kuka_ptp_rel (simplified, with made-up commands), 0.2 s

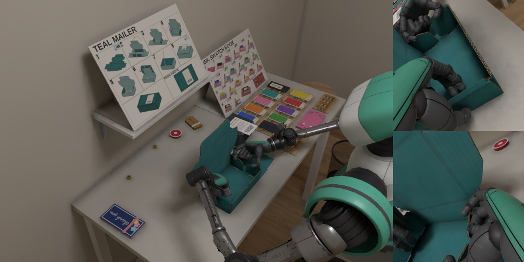R joints 33 58 -58 104 133 -9 -2, 485 -78 63, -1 94 -34, 100 0 -3, 44, tips 15 4 112, 15 82 113, 6 44 74, -10 40 66, -21 39 60. L joints 43 35 -40 94 78 -81 -54, 471 108 36, 0 3 -100, -1 100 3, 26, tips 15 -28 124, 23 -70 125, 6 -69 125, -10 -41 61, -22 -40 55. Torso joints 255. Base. Camera -13 855 1112, 47 -60 -64, -80 -60 -1

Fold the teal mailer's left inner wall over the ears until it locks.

R: PTP_REL {A1 0.15, A2 0.05, A3 -0.20, A4 0.09, A5 -0.08, A6 0.14, A7 0.12}
R: GRIP(47.0)
L: PTP_REL {A1 0.47, A2 -0.05, A3 -0.81, A4 0.62, A5 -1.47, A6 -0.39, A7 1.02}
L: GRIP(26.0)
L: SET_thumb({thumb_x -0.1, thumb_y 1.1, thumb_z -0.1})
L: SET_index({index_x 0.2, index_y 2.0, index_z 0.1})
L: SET_ring({ring_x -0.9, ring_y -0.2, ring_z 4.4})
L: SET_little({little_x 1.3, little_y 1.7, little_z 2.2})
